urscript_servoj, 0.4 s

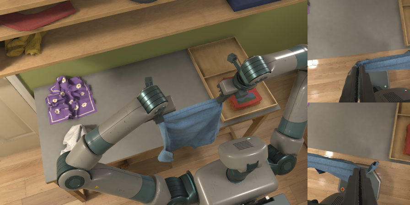R joints 142 25 -72 107 -43 100 -85, 326 -42 1259, 20 14 -97, 4 -99 -13, 3. L joints 157 49 -92 113 143 -103 77, 324 222 1256, 21 -13 -97, 3 -99 14, 5. Torso joints 553. Base. Camera -106 368 2191, 47 -14 -87, -30 -95 -1
servoj([2.4814, 0.4392, -1.2570, 1.8725, -0.7492, 1.7376, -1.4759]) # right
rq_move(250) # right
servoj([2.7456, 0.8611, -1.6025, 1.9767, 2.4974, -1.7933, 1.3451]) # left
rq_move(245) # left
set_torso([0.553])
set_base([0.000, 0.000, 0.0000])

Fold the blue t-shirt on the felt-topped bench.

servoj([2.4665, 0.4462, -1.2579, 1.9084, -0.7492, 1.7167, -1.4629]) # right
rq_move(255) # right
servoj([2.7339, 0.8719, -1.6064, 2.0085, 2.5006, -1.7764, 1.3560]) # left
rq_move(242) # left
set_base([0.000, 0.000, -0.0001])
